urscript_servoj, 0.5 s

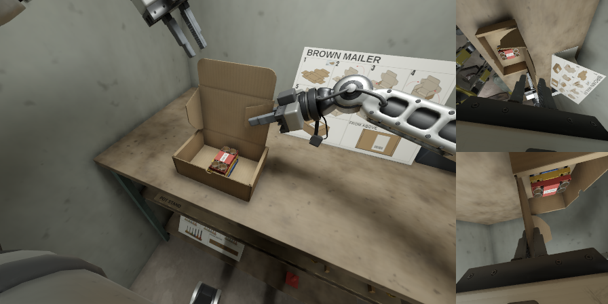R joints 81 27 -82 87 -63 41 -42, 500 80 160, 7 87 -50, -100 8 0, 9. L joints 117 50 -92 75 -57 92 -89, 505 234 316, 13 -46 -88, 83 -43 35, 25. Torso joints 378. Base. Head 19 45. Camera 117 26 414, 67 23 -70, 32 -95 0
servoj([1.4121, 0.4642, -1.4366, 1.5142, -1.0989, 0.7203, -0.7295]) # right
rq_move(234) # right
servoj([2.0409, 0.8667, -1.6013, 1.3150, -0.9987, 1.6027, -1.5537]) # left
rq_move(197) # left
set_torso([0.378])
set_base([0.000, 0.000, 0.0000])
set_head([0.3260, 0.7800])

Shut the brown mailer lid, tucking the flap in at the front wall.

servoj([1.4127, 0.4640, -1.4368, 1.5146, -1.0988, 0.7198, -0.7273]) # right
rq_move(241) # right
servoj([1.9851, 0.6805, -1.6812, 1.1424, -0.9381, 1.4679, -1.1132]) # left
rq_move(139) # left
set_base([0.000, 0.000, 0.0001])
